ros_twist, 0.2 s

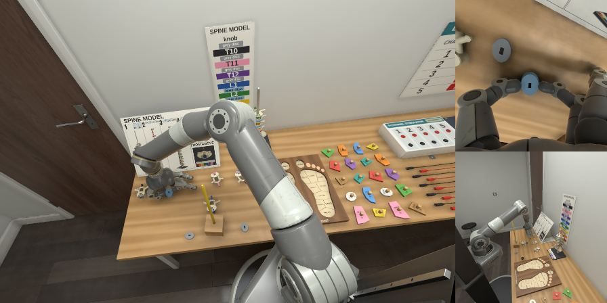R 680 22 8, -1 -2 -100, -44 -90 2, 29, tips 0 -30 158, 30 114 165, 0 23 160, -30 113 166. Base. Camera 122 156 858, 46 -44 -77, -76 -64 -8

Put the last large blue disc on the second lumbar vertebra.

twist: {linear: {x: 0.000, y: 0.000, z: 0.002}, angular: {x: 0.00, y: 0.00, z: 0.00}}
gripper: {position: 0.015}
thumb: {thumb_x: 0.000, thumb_y: 0.000, thumb_z: 0.000}
index: {index_x: 0.000, index_y: -0.022, index_z: 0.011}
middle: {middle_x: 0.000, middle_y: 0.000, middle_z: 0.000}
ring: {ring_x: 0.000, ring_y: -0.024, ring_z: 0.013}
cmd_vel: {linear: {x: 0.000, y: 0.000}, angular: {z: 0.00}}
